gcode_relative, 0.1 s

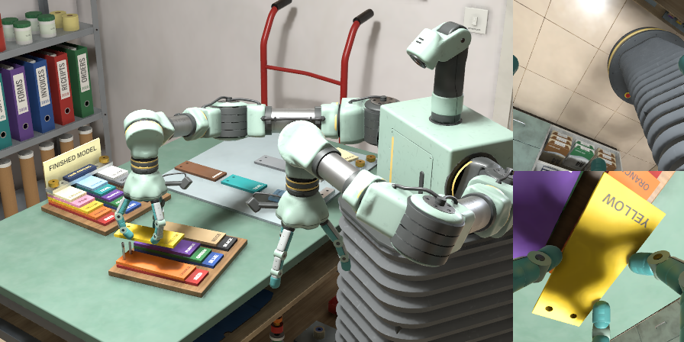R 628 -237 953, 6 6 -100, 69 72 9, 63, tips 0 -44 147, 30 21 146, -30 21 146. L 428 151 1049, 0 0 -100, 0 -100 0, 142, tips 0 82 147, 71 -41 147, -71 -41 147. Base. Camera 976 1303 1840, -33 -84 -43, -93 38 -1

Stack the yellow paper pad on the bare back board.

T1 G91 G1 X0.3 Y-0.3 Z-0.4 A0.0 B0.0 C0.0 S48.0
T2 G91 G1 X-0.1 Y-0.4 Z0.1
